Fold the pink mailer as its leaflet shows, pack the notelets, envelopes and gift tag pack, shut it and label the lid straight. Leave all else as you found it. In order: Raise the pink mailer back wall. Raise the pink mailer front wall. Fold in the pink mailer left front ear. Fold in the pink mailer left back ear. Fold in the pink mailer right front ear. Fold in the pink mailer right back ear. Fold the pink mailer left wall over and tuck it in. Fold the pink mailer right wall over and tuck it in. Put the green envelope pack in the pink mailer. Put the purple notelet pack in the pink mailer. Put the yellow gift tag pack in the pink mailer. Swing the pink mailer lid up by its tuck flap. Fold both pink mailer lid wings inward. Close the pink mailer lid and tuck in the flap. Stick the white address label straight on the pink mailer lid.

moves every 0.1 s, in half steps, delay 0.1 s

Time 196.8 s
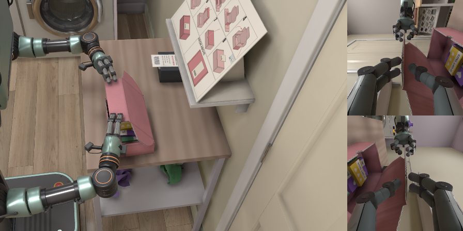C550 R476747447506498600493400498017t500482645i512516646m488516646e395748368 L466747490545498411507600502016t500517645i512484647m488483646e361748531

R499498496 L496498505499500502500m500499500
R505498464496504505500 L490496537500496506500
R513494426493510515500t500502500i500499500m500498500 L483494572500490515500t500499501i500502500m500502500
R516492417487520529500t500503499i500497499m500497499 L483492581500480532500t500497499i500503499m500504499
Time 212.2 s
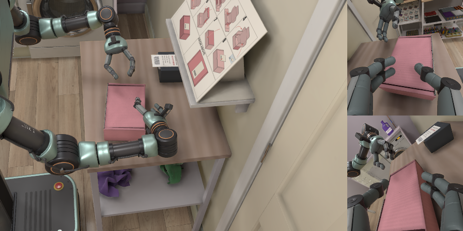C550 R499759476472529591583555508060t500461646i512538647m488538647e438740404 L475755515533548419407528478033t500525646i512475647m488475647e377741550

R491496481507500464500 L497514608521492452500t500495499i500504499m500503499
R492496479508502463500 L495524610520492452500t500485495i500512497m500512497
R492496479507502464500 L494534605520492452500t500499500i500501500m500501500
R490496478507500464500 L498540598523492448500t500491497i500508498m500508498
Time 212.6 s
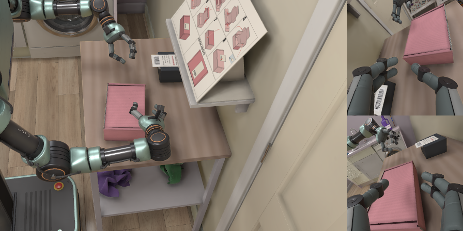C550 R498758472480531593595531510060t500461646i512538647m488538647e432744401 L476758538554544429424562481019t500517644i512481646m488480646e366729565

R490496478507500464500 L520548578525492447500t500507503i500497502m500497502
R490496478507500464500 L545550550525492447500
R488498477507500464500 L575546528521492454500
R488498477507500464500 L590538514518494464500
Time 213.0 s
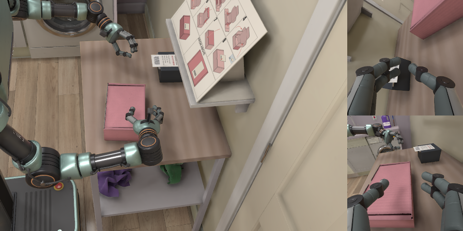C550 R496758468489531594599505510060t500461646i512538647m488538647e425747396 L481767556573531439453588489017t500517645i512483646m488482646e366731563

R486498477507500464500 L566522502511496478500i500499500
R486496477506500466500 L526508498t500501500
R486496483505500478500 L499498497503500499500
R492496493503500490500 L494496498
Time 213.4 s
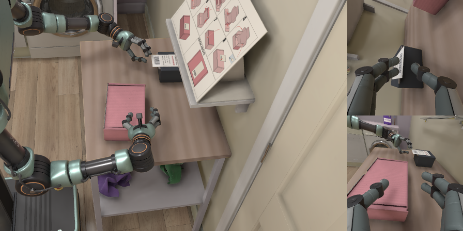C550 R494758463497529596597479510060t500461646i512538647m488538647e418749391 L494773558579523443469595495021t500520645i512482647m488481647e380737555

hold
hold
hold
hold
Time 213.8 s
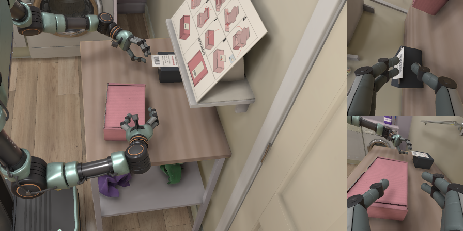C550 R494758463498528596596475509060t500461646i512538647m488538647e417749390 L494773558579523443469595496022t500520645i512481647m488481647e380737555

L495496496
R497498497 L495494496
hold
hold
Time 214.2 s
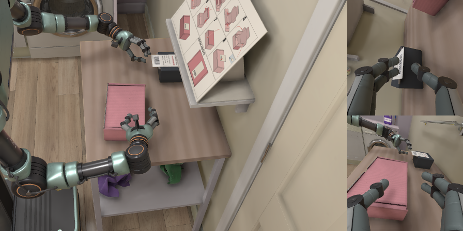C550 R494757463498528596596475509060t500461646i512538647m488538647e417749390 L493772557579523443469595496022t500520645i512481647m488481647e379737556

R499498497
hold
L503498497t500498500i500501500m500501500
L519500493t500496499i500503499m500503499
L533502489t500496500i500504500m500504500
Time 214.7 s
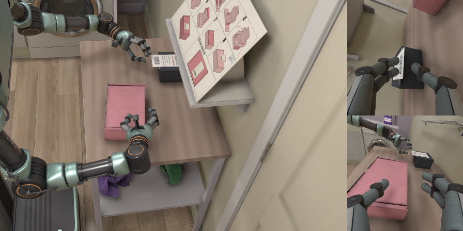C550 R494757462498528596596475509060t500461646i512538647m488538647e417749390 L494772557579523443469595496021t500519645i512482647m488481647e379737555

L542502488t500497499i500503499m500503499
L537502489t500500501i500500501m500500501
L521498492500498500500t500499500i500501500m500501500
Lt500501500i500500501m500500501
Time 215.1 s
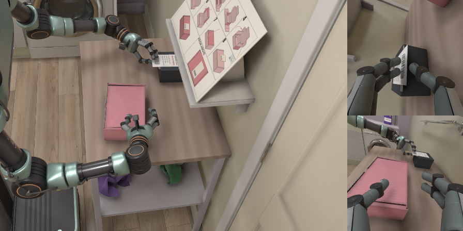C550 R494758462498528596596475509060t500461646i512538647m488538647e417749390 L502773555579523443469595496015t500517645i512484647m488484647e388738552

Lt500499500i500501500m500501500
Lt500496500i500505500m500505500
L498498499i500506500m500506500
Lt500496500
